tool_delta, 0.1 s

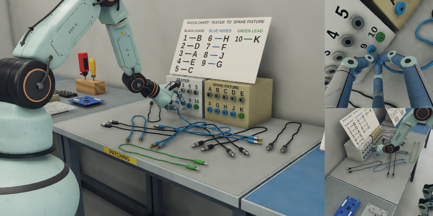R 65 359 1357, 70 53 48, -32 83 -45, 7, tips 0 -11 147, 12 4 145, -11 4 144. Base. Camera 415, -1 26 97, 100 4 0

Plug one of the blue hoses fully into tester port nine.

R498500503500500500493t500502499i487497494m512498494 B500500500
